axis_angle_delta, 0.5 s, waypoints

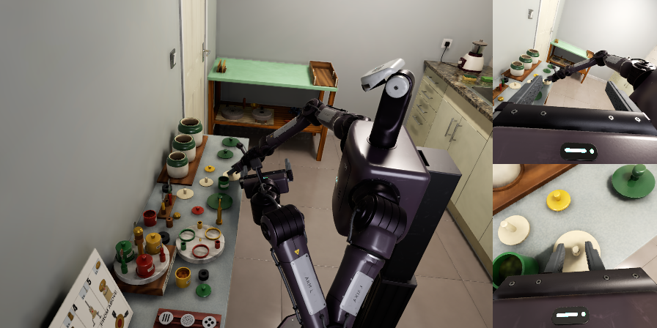R 561 -590 794, 59 -30 -75, -45 -89 0, 35. L 362 63 1279, 9 -99 -10, -95 -12 28, 110. Base. Camera 328 903 1832, 9 -83 -55, -99 -15 7

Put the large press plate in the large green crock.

right position: 0.0 -0.1 -0.6; rotation: -0.30 -0.93 -0.23 0.3
left position: -0.1 0.0 0.0; rotation: -0.62 -0.76 -0.19 0.1
base: 0.0 0.0 0.0
